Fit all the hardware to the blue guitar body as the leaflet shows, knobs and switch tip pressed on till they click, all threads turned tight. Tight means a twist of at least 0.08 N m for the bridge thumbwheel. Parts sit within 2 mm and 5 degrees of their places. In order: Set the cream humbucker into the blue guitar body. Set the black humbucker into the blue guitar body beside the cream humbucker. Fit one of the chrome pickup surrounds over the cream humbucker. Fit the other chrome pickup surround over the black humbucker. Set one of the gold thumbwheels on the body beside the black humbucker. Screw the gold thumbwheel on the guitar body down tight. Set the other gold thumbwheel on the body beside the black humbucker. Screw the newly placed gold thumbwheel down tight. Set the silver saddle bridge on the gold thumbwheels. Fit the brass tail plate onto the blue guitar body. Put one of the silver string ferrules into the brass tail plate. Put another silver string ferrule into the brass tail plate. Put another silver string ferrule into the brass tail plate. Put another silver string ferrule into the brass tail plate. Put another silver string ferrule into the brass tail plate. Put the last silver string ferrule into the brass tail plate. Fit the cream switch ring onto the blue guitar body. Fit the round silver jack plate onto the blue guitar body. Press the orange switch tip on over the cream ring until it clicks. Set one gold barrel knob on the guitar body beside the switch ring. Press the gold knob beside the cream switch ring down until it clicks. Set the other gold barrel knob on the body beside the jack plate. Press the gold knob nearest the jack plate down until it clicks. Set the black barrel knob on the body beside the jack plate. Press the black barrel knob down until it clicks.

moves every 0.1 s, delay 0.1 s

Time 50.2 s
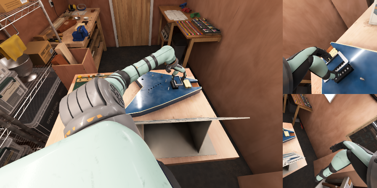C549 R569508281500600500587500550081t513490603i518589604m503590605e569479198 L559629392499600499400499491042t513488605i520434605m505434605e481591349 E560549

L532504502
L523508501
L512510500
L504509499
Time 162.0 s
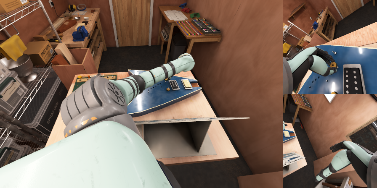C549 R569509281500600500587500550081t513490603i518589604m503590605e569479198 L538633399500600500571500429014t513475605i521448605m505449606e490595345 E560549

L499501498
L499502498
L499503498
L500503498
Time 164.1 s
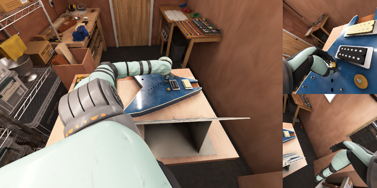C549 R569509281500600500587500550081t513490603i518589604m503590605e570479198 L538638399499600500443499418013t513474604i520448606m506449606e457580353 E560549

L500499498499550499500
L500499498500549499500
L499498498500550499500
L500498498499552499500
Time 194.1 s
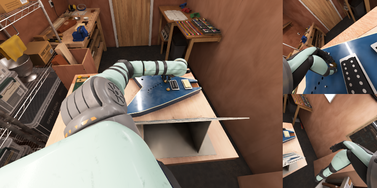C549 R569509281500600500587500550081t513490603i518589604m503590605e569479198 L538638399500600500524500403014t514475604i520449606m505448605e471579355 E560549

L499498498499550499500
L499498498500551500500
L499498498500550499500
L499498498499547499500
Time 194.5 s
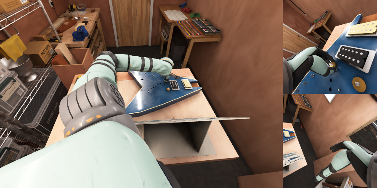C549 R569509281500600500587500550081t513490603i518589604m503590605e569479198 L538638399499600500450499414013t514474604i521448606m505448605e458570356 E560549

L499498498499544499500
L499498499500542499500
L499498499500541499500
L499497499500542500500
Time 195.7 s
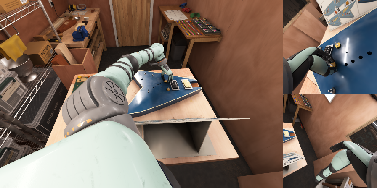C549 R569509281500600500587500550081t513490603i518589604m503590605e569479197 L538638399501600500420501560014t514474604i520449606m505448605e483577355 E560549

Lt500487496i499507498m500506498
L499495499500498501500t500497499i500502499m500502499
L499494499500491501500t500501500i500499500m500499500
L499495499500474500500t500502500i500499500
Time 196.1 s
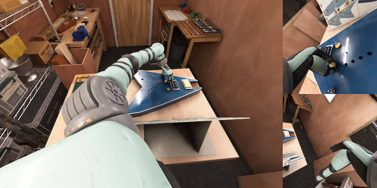C549 R569509281500600500587500550081t513490603i518589604m503590605e569479198 L538638399500600500418500558016t513475604i520448606m506447606e481577356 E560549

L499496498500459500500t500502500i499499500m500499499
L498497498500453500500t500503500i499498500m500498500e451488500
L499498498501452500500i499497500m500497500
L500499498501455499500i500498499
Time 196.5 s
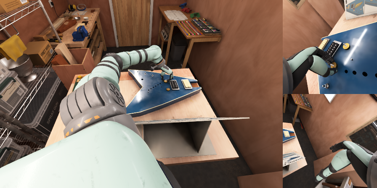C549 R569508281500600500587500550081t513490603i518589604m503590605e570479198 L538637399498600500400498501020t513478604i520445606m506445605e461572357 E560549

L501499498500458499500
L501499497500460499500
L501498497500461499500e497501499
L500497498500458499500i500499500
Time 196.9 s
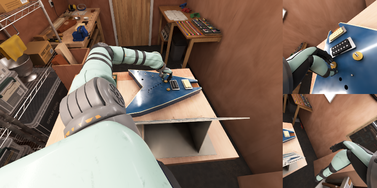C549 R569509281500600500587500550081t513490603i518589604m503590605e569479198 L538637399499600499419499442023t513479604i520443605m505443605e457566357 E560549

L499497500500454500500
L499498500501452500500
L500498499501451500500t500499500
L500498499501451501500i500501500
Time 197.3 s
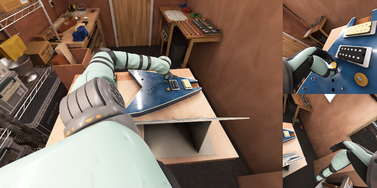C549 R569509281500600500587500550081t513490603i518589604m503590605e570479198 L538637399501600499474499403024t513479604i520443605m505443605e464574357 E560549

L500498499500451501500
L501498498500451501500
L500498498500452501500
L499499497500458501500
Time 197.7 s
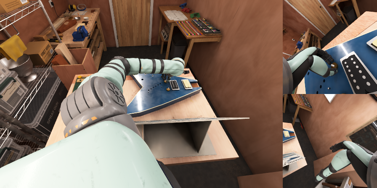C549 R569509281500600500587500550081t513490603i518589604m503590605e569479198 L538637399501600500546499411022t513478604i520443605m505443605e480581354 E560549

L499501497500469501500
L499501497500481501500
hold
hold
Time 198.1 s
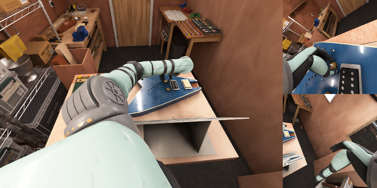C549 R569509281500600500587500550081t513490603i518589604m503590605e569479198 L538638399501600500577499436022t513478604i520443605m505443605e489583352 E560549

hold
hold
L500499499500501500500t499495500i500504500m500505500
L501499499500503500500
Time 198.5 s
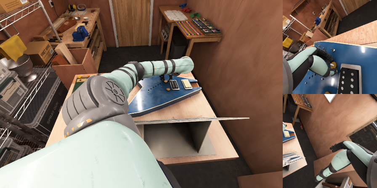C549 R569509281500600500587500550081t513490603i518589604m503590605e569479198 L538638399500600500577500436022t513478605i520444605m505443605e489583352 E560549

L500498499500503500500t499500500i500505500m500506500
L499498499500506500500t500501500i500505500m500501500
L499499499500523500500t501492498i500502499m500504498
L500498499500541500500t502483495i499504498m500506497
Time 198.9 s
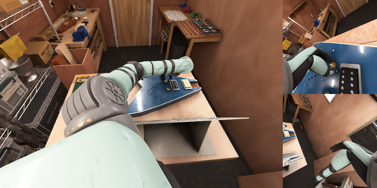C549 R569509281500600500587500550081t513490603i518589604m503590605e569479198 L538638399500600500570499428018t512477605i520448606m505447606e484583353 E560549

L499498498500548499500t502478493i499507497m499508496e457486509
L499498498500550499500
L500498499500551500500i499509497
L500498499500551499500t501482494m500508497
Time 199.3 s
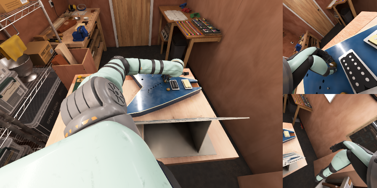C549 R569508281500600500587500550081t513490603i518589604m503590605e569479198 L538638399500600500505500400014t513474604i520447605m505448605e467576356 E560549

L500498499500550499500
L500498499500550499500
L500498499499546499500
L500498498499542499500
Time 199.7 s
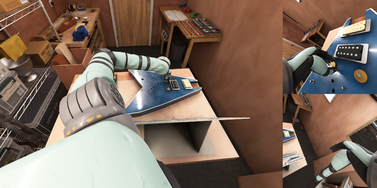C549 R569509281500600500587500550081t513490603i518589604m503590605e570479198 L538638399499600499435499424014t513474604i520447605m505448605e458568357 E560549

L500498499500540500500
L500498499501540500500e503513497
L500498499501541499500
L500498499500545499500
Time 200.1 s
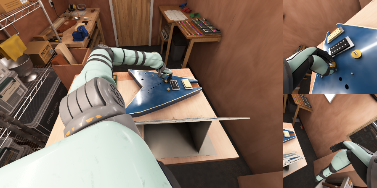C549 R569509281500600500587500550081t513490603i518589604m503590605e570479198 L538638399499600500403499475014t513474604i520447605m505448605e459572356 E560549

L500497498500549499500
L500498498500551499500
L500498499500547500500
L500497497500529500500
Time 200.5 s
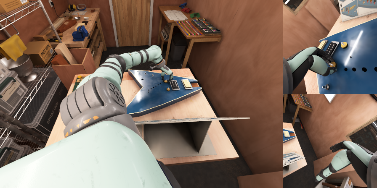C549 R569509281500600500587500550081t513490603i518589604m503590605e570479198 L538638399501600499411501545013t514473604i521447605m505449605e481578356 E560549

L500497497501511501500
L499498497501502501500
hold
hold
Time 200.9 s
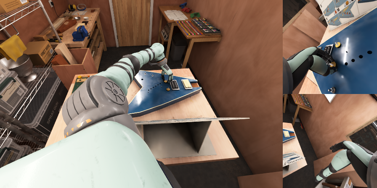C549 R569509281500600500587500550081t513490603i518589604m503590605e569479197 L538638399501600499420501560014t513474604i520447605m505449605e485577355 E560549

L500496498500498501500t500486496i498507498m500506498
L500494498500494501500t500495499i499503499m500502499
L500495498501478501500t500501500i500499500m500499500
L499495498501461500500t500501500
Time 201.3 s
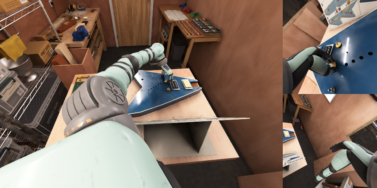C549 R569509281500600500587500550081t513490603i518589604m503590605e569479197 L538638399500600499415500553015t513475605i520447605m505449605e477578356 E560549

L498496498500453500500t500501499i500498500m500497500
L498498498500452500500t501501500i500497500m500497500
L499499499500454500500t501502500m500497500
L500499498500456499500i500499500
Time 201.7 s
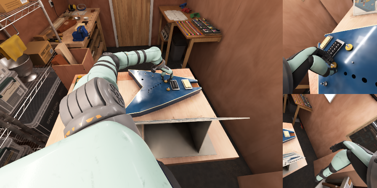C549 R569509281500600500587500550081t513490603i518589604m503590605e570479198 L538637399499600500401499487020t513477605i520444605m505445606e459571356 E560549

L501499498500458499500t500502500m500498500
L501498497500460500500e498498500
L500498498500459500500
L499497500501455500500t499500500
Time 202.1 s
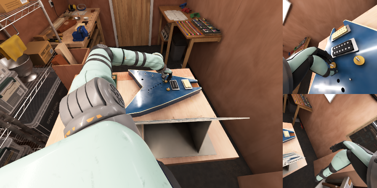C549 R569509281500600500587500550081t513490603i518589604m503590605e569479198 L538638399499600498427498431023t513478605i520444605m505443606e457569357 E560549

L499497500501452500500
L500498500501451500500
L500498499501451501500
L500498499501451501500
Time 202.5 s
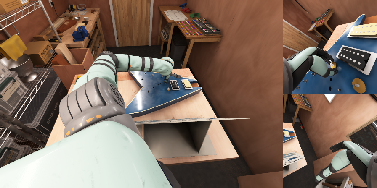C549 R569509281500600500587500550081t513490603i518589604m503590605e570479198 L539637399501600499490499401023t513478605i520444605m505443606e467577356 E560549

L500498499500451501500
L500498498500451501500
L499499497500456502500
L499500497500468502500
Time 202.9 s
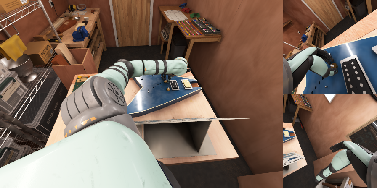C549 R569509281500600500587500550081t513490603i518589604m503590605e569479198 L538637399501600500559499419023t513478605i520444605m505443606e484584353 E560549

L499501497500481501500
L499500498500491500500
hold
hold
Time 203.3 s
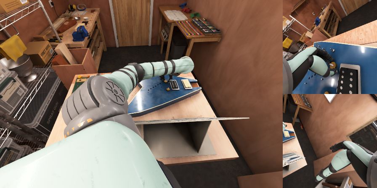C549 R569509281500600500587500550081t513490603i518589604m503590605e569479198 L538638399501600500577500437023t513478605i520444605m505443606e489584352 E560549

hold
L500498498500502500500t500495500i500504500m500505500
L500498498500503500500t500494500m500506500
L499498499500503500500i500505500m500506500
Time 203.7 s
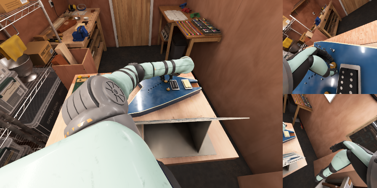C549 R569509281500600500587500550081t513490603i518589604m503590605e569479198 L538638399501600500576500435019t513476605i520445605m505445606e489585352 E560549

L499498499500506500500t500498499i500501500m500501499
L499498498500523500500t501491497i499503499m500504498
L499499498500541500500t502484495i499506498m500507497
L499498499500549500500t502481493i498508497m500509496
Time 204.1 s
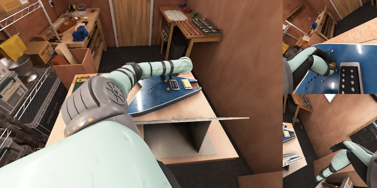C549 R569509281500600500587500550081t513490603i518589604m503590605e569479198 L538638399500600500558500418015t513475604i520447605m505447605e479584354 E560549

L498498499500550500500
L499498499500550499500t501481493i499508497m500509496e461479506
L500498499500551499500t499482493
L499498499500551500500
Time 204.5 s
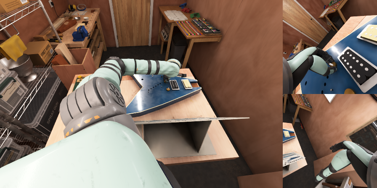C549 R569509281500600500587500550081t513490603i518589604m503590605e569479198 L538638399500600500486500401014t515473604i520448605m506447605e463576356 E560549

L499498498499550500500
L500498498499547499500
L500498499499544499500
L499498499500541499500
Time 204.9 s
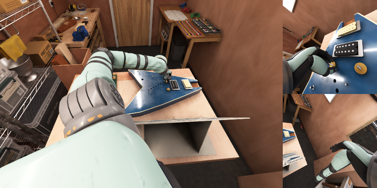C549 R569509281500600500587500550081t513490603i518589604m503590605e570479198 L538638399499600499423499436013t514473604i521448605m506447605e457568357 E560549

L499498499501541499500
L500498499500543499500
L500497499500547499500t496484495
L500497498500550499500t493489496i498506498m499506498
